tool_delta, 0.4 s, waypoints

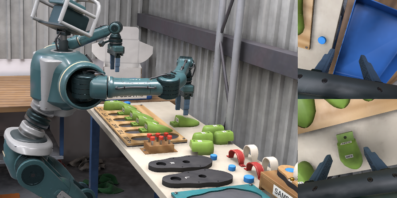R 175 560 2059, 0 100 0, -34 0 94, 77. L -151 463 2445, 1 100 0, -41 0 91, 60. Base. Camera 633, 1 24 97, 100 -5 0

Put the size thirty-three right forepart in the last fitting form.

R499501549500500499500 L500500500 B500500500
